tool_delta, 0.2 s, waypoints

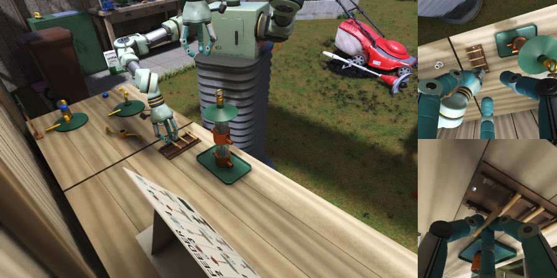R -199 600 788, 22 94 -25, 75 0 66, 5, tips 0 -13 147, 7 6 145, -7 5 145. L -48 263 823, 0 100 0, 83 0 -55, 39, tips 0 28 146, 24 -14 147, -24 -14 146. Base. Camera 663, -4 61 79, 100 7 0

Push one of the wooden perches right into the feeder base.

R470556510501504503495t500507497i498494498m501495498 L500500500500500500501t500500500i500500500m499499500 B500500500
